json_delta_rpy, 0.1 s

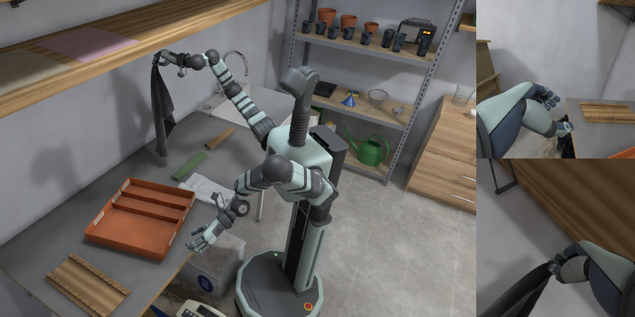R 446 -611 1422, 60 -51 -62, 46 -41 78, 0, tips 15 44 100, 18 48 105, 4 43 104, -10 41 103. L 537 144 1099, 71 -41 -58, -55 -83 -8, 43, tips 12 -12 105, 18 -67 105, 3 -67 106, -11 -68 102. Base. Camera 712 861 2039, -34 -71 -62, -91 41 3

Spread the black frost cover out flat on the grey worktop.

{"right": {"position": {"x": -0.8, "y": 0.7, "z": 2.4}}, "left": {"position": {"x": 1.5, "y": 2.0, "z": 8.1}, "rotation": {"roll": -1.9, "pitch": -2.6, "yaw": 0.2}, "grip": 0.54}}
